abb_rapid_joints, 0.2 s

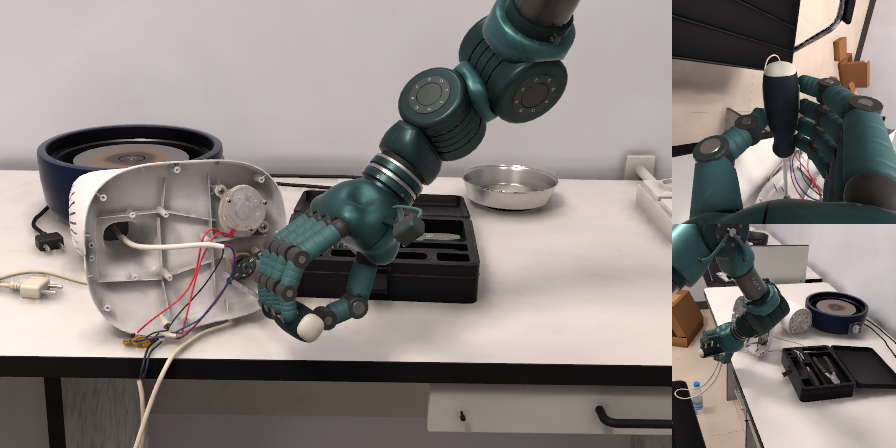R joints -25 46 107 -49 23 -63, 386 434 88, -38 59 -71, -19 70 68, 24, tips 0 -23 145, 35 19 146, 12 19 146, -12 18 146, -35 16 146. Camera -571 403 510, 94 -1 -33, 0 -100 2
MoveAbsJ [-25.3,46.3,107.3,-49.3,23.4,-62.8], vmax, fine, tool0;
g_MoveTo 23.9;
Set_thumb [0.0,-23.4,144.6];
Set_index [34.5,18.6,146.2];
Set_middle [11.5,19.4,145.6];
Set_ring [-11.5,17.8,146.3];
Set_little [-34.5,15.8,146.2];

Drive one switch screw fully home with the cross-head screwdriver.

MoveAbsJ [-22.3,49.4,107.9,-55.6,20.3,-65.3], vmax, fine, tool0;
g_MoveTo 9.2;
Set_thumb [0.0,4.0,133.3];
Set_index [34.5,6.2,141.8];
Set_middle [11.5,5.1,140.3];
Set_ring [-11.5,7.7,142.2];
Set_little [-34.5,6.4,143.2];
